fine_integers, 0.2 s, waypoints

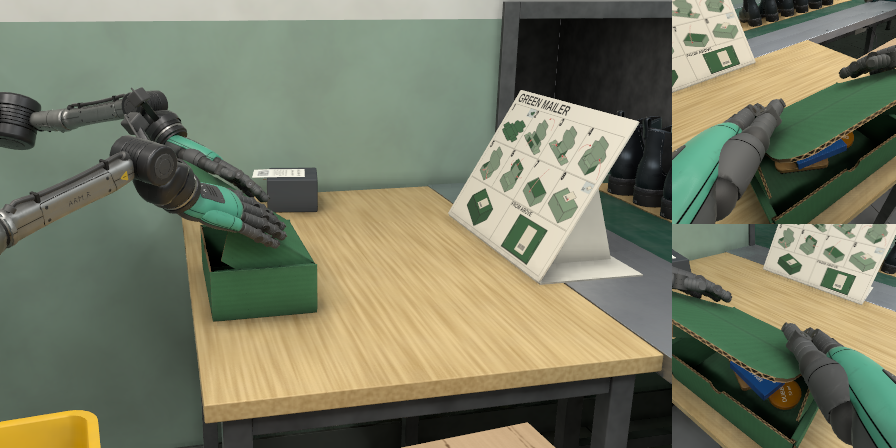R 547 -98 863, -8 50 -86, 96 26 6, 30, tips 56 104 75, 26 143 97, 4 153 102, -18 145 97, -40 123 85. L 548 91 864, -8 -49 -87, -97 25 -5, 29, tips 55 -104 74, 26 -143 97, 4 -153 102, -18 -144 97, -40 -123 85. Base. Camera 484 -1168 1211, 22 93 -29, 97 -23 0
54658,-9833,86302,-16298,-21723,-5038,2976,5611,10367,7464,2650,14338,9674,398,15348,10189,-1755,14499,9742,-3997,12309,8532,54850,9098,86372,16534,-21652,4915,2899,5532,-10412,7432,2650,-14339,9659,396,-15284,10239,-1761,-14438,9724,-4042,-12251,8500,0,0,0

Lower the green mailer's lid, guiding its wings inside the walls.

54656,-9829,86279,-16300,-21720,-5035,3002,5647,10353,7364,2642,14298,9667,408,15363,10171,-1818,14456,9782,-3999,12228,8491,55917,8571,86319,16120,-21991,4457,2924,5448,-10409,7393,2638,-14301,9687,401,-15300,10221,-1762,-14499,9659,-4047,-12251,8497,1,1,-1
